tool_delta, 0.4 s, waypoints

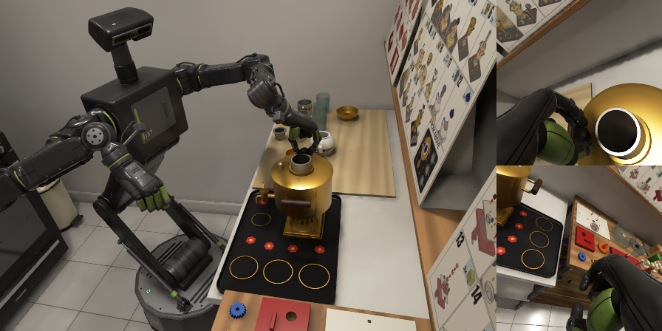R -301 571 688, 0 100 0, 83 0 -55, 8, tips 17 31 106, 18 64 108, 7 43 74, -10 41 66, -22 39 60. L 97 578 897, 0 100 1, -99 0 -15, 20, tips 16 -31 124, 24 -64 125, 6 -67 125, -10 -40 64, -21 -39 58. Base. Camera 827, -7 56 82, 99 12 0

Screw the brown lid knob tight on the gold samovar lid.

R502500500500500500501t499500501i500500500m500500500r500500499l501501499 L496500500499500602485t499494499i500502499m500505498r500500497l501500497 B500500500
